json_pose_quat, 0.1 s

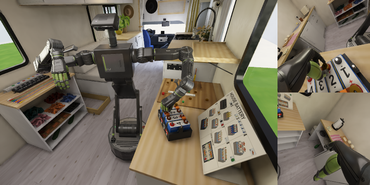R 381 -210 382, 0 -1 -100, 92 39 0, 96, tips 15 -12 123, 21 106 124, 4 106 125, -13 107 122, -28 104 102. L 359 387 135, 1 0 -100, -23 97 0, 12, tips 14 -28 124, 16 -65 125, 6 -45 69, -10 -42 61, -21 -41 56. Base. Camera 1005 282 726, -82 -10 -56, -7 100 -7
{"right": {"position": [0.381, -0.210, 0.382], "rotation": [0.003, 0.552, 0.834, -0.003], "gripper": 0.096, "thumb": [0.015, -0.012, 0.123], "index": [0.021, 0.106, 0.124], "middle": [0.004, 0.106, 0.125], "ring": [-0.013, 0.107, 0.122], "little": [-0.028, 0.104, 0.102]}, "left": {"position": [0.359, 0.387, 0.135], "rotation": [0.004, -0.117, 0.993, -0.002], "gripper": 0.012, "thumb": [0.014, -0.028, 0.124], "index": [0.016, -0.065, 0.125], "middle": [0.006, -0.045, 0.069], "ring": [-0.010, -0.042, 0.061], "little": [-0.021, -0.041, 0.056]}, "base": [0.000, 0.000, 0.000]}

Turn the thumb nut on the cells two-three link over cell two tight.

{"right": {"rotation": [0.004, 0.552, 0.834, -0.002]}, "left": {"rotation": [0.003, -0.116, 0.993, -0.002], "gripper": 0.000, "thumb": [0.013, -0.043, 0.121], "index": [0.018, -0.049, 0.121], "little": [-0.021, -0.041, 0.055]}}
